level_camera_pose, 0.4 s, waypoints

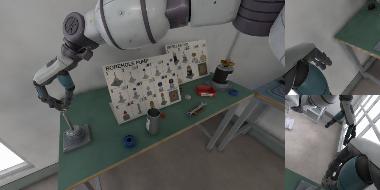R -290 279 329, -6 100 -4, -91 -7 -41, 7, tips 21 45 153, 34 73 154, 8 71 154. L -544 323 185, 0 100 -1, 11 -1 -99, 119, tips 21 14 152, 30 -130 154, 6 -130 154. Base. Camera 493, 0 60 80, 100 0 0
R428570332494600496409493459007t500500500i500500500m500500500 L364581296500600499511499401119t500500500i500500500m500500500 B500500500

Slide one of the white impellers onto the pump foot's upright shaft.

R427572332493600497409492459000t501507497i499495498m500498498
